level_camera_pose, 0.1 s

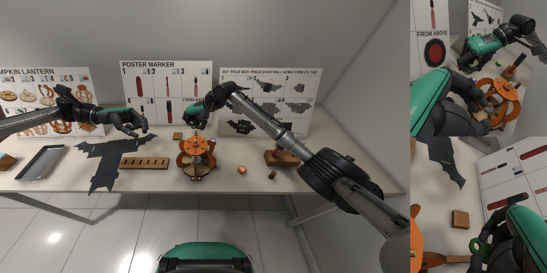R -45 401 422, -4 100 3, -89 -5 46, 8, tips 18 30 106, 18 63 109, 6 44 67, -10 40 60, -21 38 54. L -218 323 318, 70 41 -58, -64 2 -77, 15, tips 15 -32 124, 24 -62 125, 7 -62 125, -10 -40 66, -22 -39 60. Base. Head 0 40. Camera 487, 0 74 68, 100 0 0
R489600356496600503411495546008t500500500i500500500m500500500r500500500l500500500 L445581330570541442436502423015t500500500i500500500m500500500r500500500l500500500 B500500500 E500500

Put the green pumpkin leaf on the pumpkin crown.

R489593352497600504426495567000t500502499i501496498l501500500 L445581329570541442436502423015m501500500l500501499 E501500
